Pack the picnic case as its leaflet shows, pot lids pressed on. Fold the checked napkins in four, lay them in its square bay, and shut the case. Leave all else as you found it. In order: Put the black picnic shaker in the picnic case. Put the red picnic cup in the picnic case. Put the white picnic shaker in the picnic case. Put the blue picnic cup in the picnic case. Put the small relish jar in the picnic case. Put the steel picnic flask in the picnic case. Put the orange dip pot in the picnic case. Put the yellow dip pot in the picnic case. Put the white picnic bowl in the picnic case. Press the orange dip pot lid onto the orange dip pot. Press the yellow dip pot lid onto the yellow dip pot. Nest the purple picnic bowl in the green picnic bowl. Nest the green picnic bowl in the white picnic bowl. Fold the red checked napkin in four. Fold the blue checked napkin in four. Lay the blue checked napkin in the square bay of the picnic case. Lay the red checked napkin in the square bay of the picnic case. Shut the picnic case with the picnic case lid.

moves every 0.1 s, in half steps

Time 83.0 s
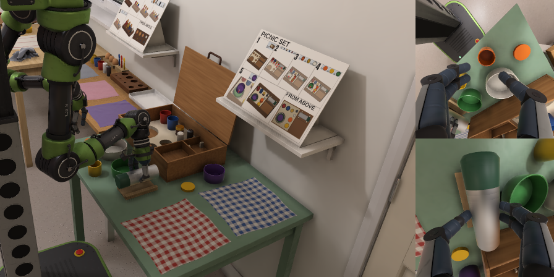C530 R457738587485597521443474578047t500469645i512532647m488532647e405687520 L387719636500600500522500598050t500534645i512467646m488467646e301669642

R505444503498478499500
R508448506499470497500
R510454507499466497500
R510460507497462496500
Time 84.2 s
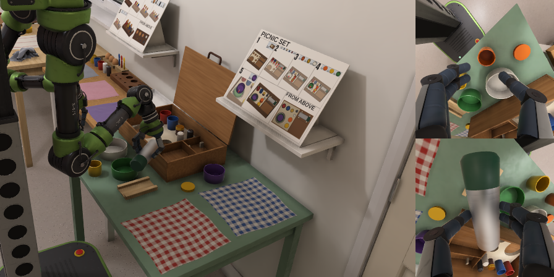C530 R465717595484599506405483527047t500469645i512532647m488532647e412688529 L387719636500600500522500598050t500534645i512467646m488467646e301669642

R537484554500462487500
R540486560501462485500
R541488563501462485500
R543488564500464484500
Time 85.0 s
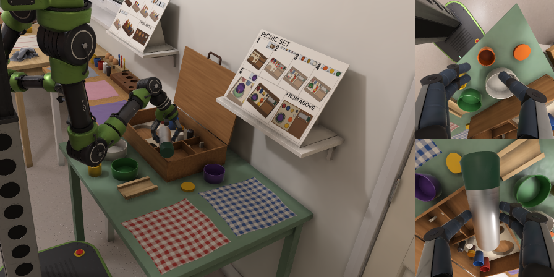C530 R482714618502600501402502480047t500469645i512532647m488532647e422687545 L388719637500600500522500598050t500534645i512467646m488467646e301669642

R560502578505466482500
R565506578508470481500
R567510579508474481500
R567512577509476482500
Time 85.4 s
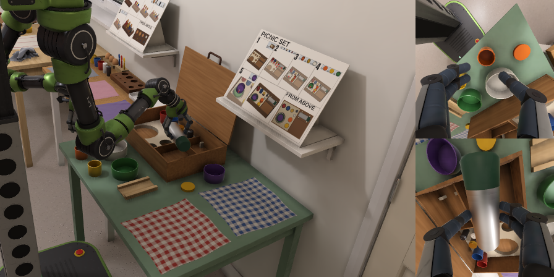C530 R494715633512599505409513461047t500469645i512532647m488532647e427685553 L388719637500600500522500598050t500534645i512467646m488467646e301669642

R568514575509478484500
R568516573510478485500
R566520572510480485500
R562528563509482487500
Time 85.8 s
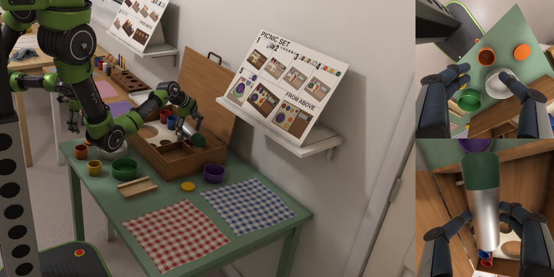C530 R507718647520597512417523450047t500469645i512532647m488532647e434682561 L388719637500600500522500598050t500534645i512467646m488467646e301669642

R554536552506486489500
R542544536506492494500
R532544524
R524542515
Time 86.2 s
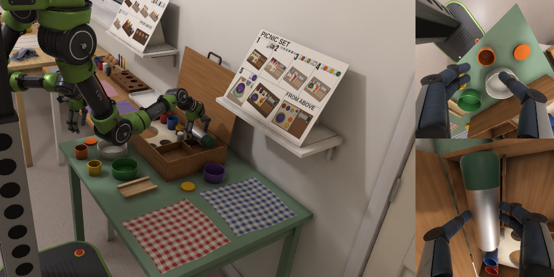C530 R516726655524596516421528445047t500469645i512532647m488532647e439679567 L388719637500600500522500598050t500534645i512467646m488467646e301669642

R518536509
R512530507501500498500
R511522506
R506512501
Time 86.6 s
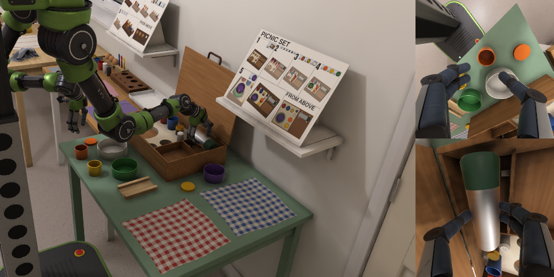C530 R519733657524596516421529445047t500469645i512532647m488532647e441677569 L388719637500600500522501598050t500534645i512467646m488467646e301669642

R503504499
hold
hold
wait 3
R499494497
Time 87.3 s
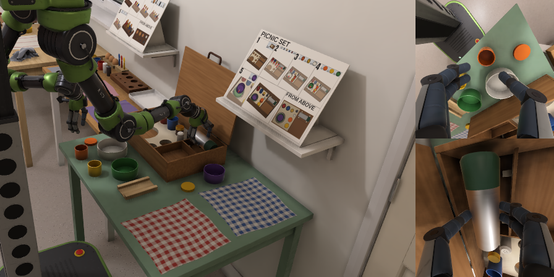C530 R520734657524596516421529445047t500469645i512532647m488532647e441677569 L388719637500600500522501598050t500534645i512467646m488467646e301669642

hold
hold
hold
R499498497
R499502497
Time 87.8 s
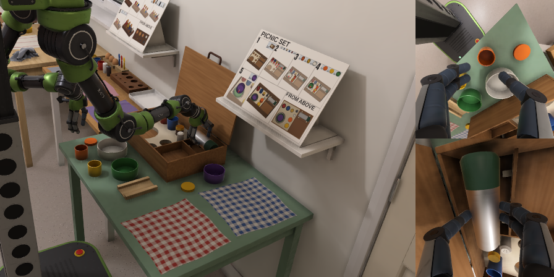C530 R520733657524596516421529446047t500469645i512532647m488532647e441677569 L388719637500600500522501598050t500534645i512467646m488467646e301669642

R499506497
R499508497
R498508499
R498510499
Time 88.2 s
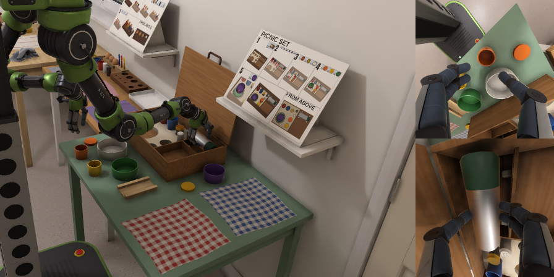C530 R520735657524596516421529446047t500469645i512532647m488532647e441677569 L388719637500600500522501598050t500534645i512467646m488467646e301669642

R498510499
R499510497
R499508497
R499508497
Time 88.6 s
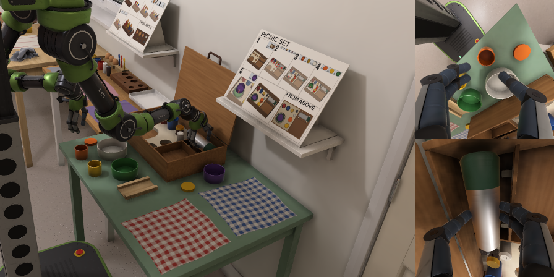C530 R520737657524596516421529445047t500469645i512532647m488532647e442677570 L388719637500600500522501598050t500534645i512467646m488467646e301669642

R499508497
R499510497
R499510497
R499510497
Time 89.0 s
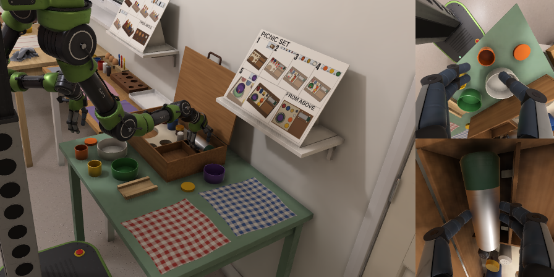C530 R520740657524596516421529445047t500469645i512532647m488532647e442676570 L388719637500600500522501598050t500534645i512467646m488467646e301669642

R499508497
R499508497
R499506497
R499504497
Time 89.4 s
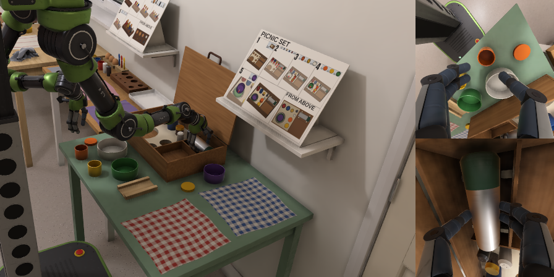C530 R520742657524596516421529446047t500469645i512532647m488532647e442676570 L388719637500600500522501598050t500534645i512467646m488467646e301669642

R498502499
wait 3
R499500497t500513497i500489498m500489498
Rt500504499i500496499m500496499
Rt500499500i500501500m500501500
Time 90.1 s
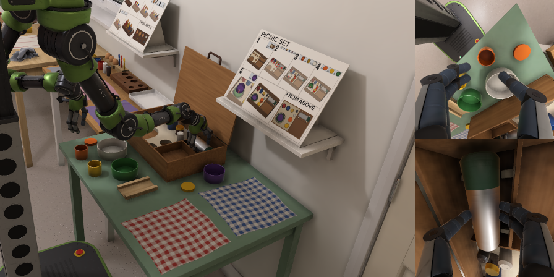C530 R520742658524596516421529445047t500468645i512532647m488532647e442676571 L388719637500600500522501598050t500534645i512467646m488467646e301669642

Rt500498500i500502500m500502500
Rt500498500i500504500m500504500
Rt500497500
Rm500504500
Ri500504500m500504500
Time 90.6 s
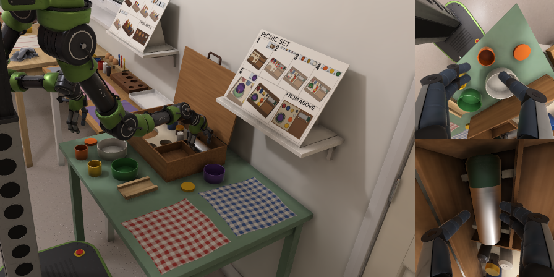C530 R520742658524596516421529446053t500464645i512534646m488534646e442676571 L388719637500600500522501598050t500534645i512467646m488467646e301669642

Ri500504500m500504500
Ri500504500m500505500
Ri500504500
Ri500504500
R497500496i500504500m500505500
Ri500504501m500505501
hold
R497500496
Ri500503500
hold
R497500496 Lt500504500i500497500m500496500
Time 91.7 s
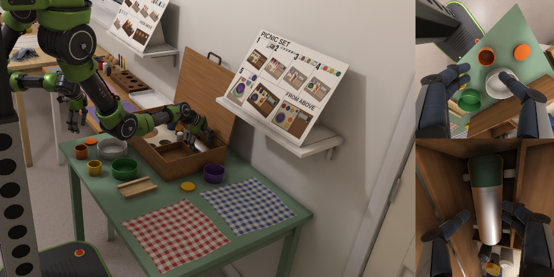C530 R520742658524596516421529446056t500464645i512537647m488537647e442676571 L388719637500600500522501598050t500534645i512467646m488467646e301669642

R496490495m500503500 Lt500512500i500488500m500488500
R494478494 Lt500512500
R494464494 Lt500508500
R495456493t500499500i500498500m500498500
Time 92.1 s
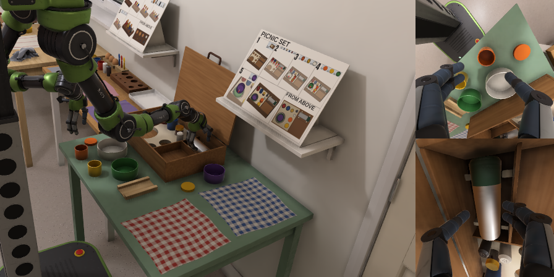C530 R519738657524596516421529446058t500464645i512539647m488539647e441677569 L388719637500600500522501598073t500546645i512456646m488456646e301669642

R491446488i500497500
R484440480m500497500 L499500497
R478430465499502502500 L499508497500502500500
R475426450499504502500 L499518497500504500500
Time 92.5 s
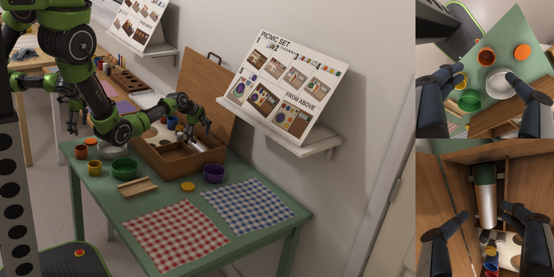C530 R516727653524596516421529446056t500464645i512536647m488537647e438679565 L388720637500600499522501597073t500546645i512455646m488455646e301669642

R476438421496510507500 L499526497500506500500
R481458397494516511500 L498532499501506498500
R488478378492520514500 L498534499501506498500
R492492371493524517500 L500536500501506498500
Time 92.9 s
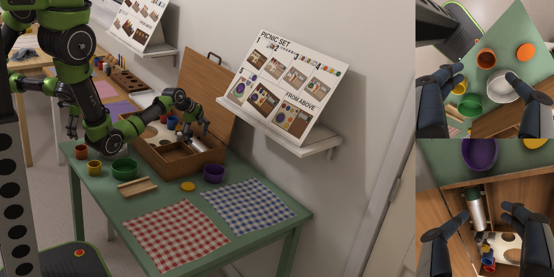C530 R512720635519597511414522453056t500464645i512536647m488536647e433684556 L387726637500600500526500597073t500546645i512455646m488455646e300668642

R493498369493524517500 L501536498500508500500
R493500369491526518500 L499536497500508500500
R493502369491526518500 L499536497500508500500
R491508373491526518500 L498536499500508500500
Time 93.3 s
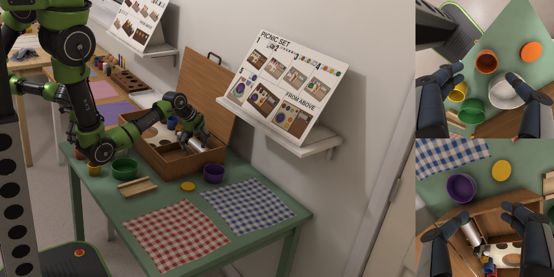C530 R511720611510599505406511467056t500464645i512536647m488536647e428686546 L388733637500600500531501595073t500546645i512455646m488455646e299668642

R490528388491522516500 L498534499501506498500
R487550407492520514500 L498530499501506498500
R487566436494514511500 L498520499
R487570461495510509500
